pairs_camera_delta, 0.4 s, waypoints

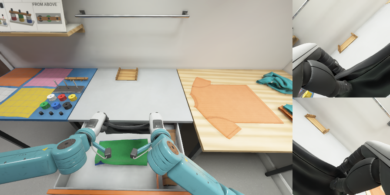R 33 125 518, 0 36 93, 1 -93 36, 0, tips 16 38 125, 23 51 126, 5 51 126. L -183 124 518, 1 36 93, -1 93 -36, 0, tips 15 -38 125, 22 -53 126, 5 -51 127. Base. Head 0 45. Camera 1292, 0 -71 -71

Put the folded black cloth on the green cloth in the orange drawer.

R: position x=-54 y=+23 z=+34 rotation rx=+0.0 ry=-0.1 rz=+0.0 thumb thumb_x=+1 thumb_y=+19 thumb_z=-7 index index_x=-3 index_y=-13 index_z=-5 middle middle_x=+0 middle_y=-6 middle_z=-3 | L: position x=-53 y=+22 z=+35 thumb thumb_x=+2 thumb_y=-21 thumb_z=-8 index index_x=-2 index_y=+13 index_z=-6 middle middle_x=+0 middle_y=+7 middle_z=-4 | base forward=+0 left=+0 turn_left=+0.0 | head pan=+0.1 tilt=+0.0
